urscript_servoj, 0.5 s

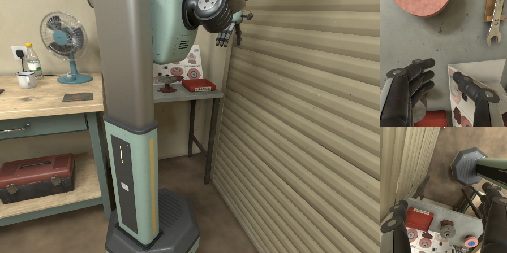R joints -30 142 56 132 -65 39 8, 384 -175 1216, -1 0 -100, -99 16 1, 126, tips 0 -75 145, 23 74 147, 0 74 147, -23 74 147. L joints 110 73 -125 109 -74 -1 -11, 438 445 972, 0 2 -100, 71 70 2, 32, tips 0 25 145, 23 -23 146, 0 -24 146, -23 -24 147. Torso joints 824. Base. Camera -644 -625 1326, 75 47 -46, 56 -83 6
servoj([-0.5151, 2.4862, 0.9817, 2.2972, -1.1272, 0.6891, 0.1433]) # right
rq_move(0) # right
set_thumb([0.000, -0.075, 0.145]) # right
set_index([0.023, 0.074, 0.147]) # right
set_middle([0.000, 0.074, 0.147]) # right
set_ring([-0.023, 0.074, 0.147]) # right
servoj([1.9219, 1.2758, -2.1847, 1.8970, -1.2863, -0.0144, -0.1997]) # left
rq_move(190) # left
set_thumb([0.000, 0.025, 0.145]) # left
set_index([0.023, -0.023, 0.146]) # left
set_middle([0.000, -0.024, 0.146]) # left
set_ring([-0.023, -0.024, 0.147]) # left
set_torso([0.824])
set_base([0.000, 0.000, 0.0000])

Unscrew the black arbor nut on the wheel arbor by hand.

servoj([-0.5161, 2.4857, 0.9815, 2.2985, -1.1262, 0.6869, 0.1444]) # right
servoj([1.9386, 1.1927, -2.1755, 1.9659, -1.2908, 0.0101, -0.9672]) # left
rq_move(191) # left
set_thumb([0.000, 0.026, 0.145]) # left
set_index([0.023, -0.024, 0.146]) # left
set_ring([-0.023, -0.024, 0.146]) # left
set_torso([0.825])
